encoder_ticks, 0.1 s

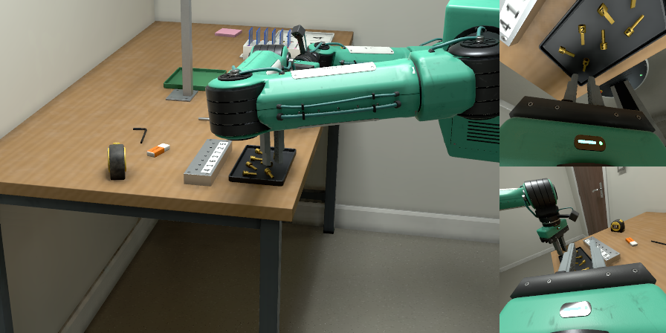R joints 28 56 -37 110 -40 38 -75, 554 -162 951, 26 96 -2, 96 -26 -7, 27. L joints 84 24 -93 107 -94 92 41, 490 49 851, -8 9 -99, -68 -73 -1, 19. Torso joints 570. Camera 9 1623 1534, 29 -87 -39, -95 -32 1
2361,2682,1625,3305,1593,2477,1200,27,2999,2323,986,3268,981,3090,2512,19,570

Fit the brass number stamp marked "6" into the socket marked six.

2361,2682,1625,3305,1593,2477,1200,27,2985,2318,977,3259,966,3079,2509,19,570
